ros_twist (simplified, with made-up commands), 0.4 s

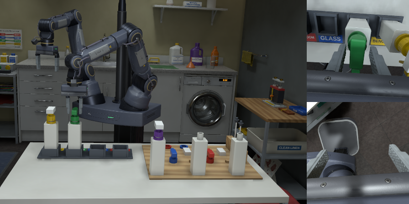R 307 -260 356, 0 0 -100, 0 -100 0, 110. L 534 77 216, 0 0 -100, 47 -88 0, 42. Base. Camera 1867 1034 635, -90 -38 -22, -40 91 5

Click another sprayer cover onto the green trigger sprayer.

right_twist: {linear: {x: 0.000, y: -0.001, z: 0.000}, angular: {x: 0.00, y: 0.00, z: 0.00}}
right_gripper: {position: 0.110}
left_twist: {linear: {x: -0.012, y: 0.019, z: 0.087}, angular: {x: 0.00, y: 0.00, z: 0.00}}
left_gripper: {position: 0.048}
cmd_vel: {linear: {x: 0.000, y: 0.000}, angular: {z: 0.000}}
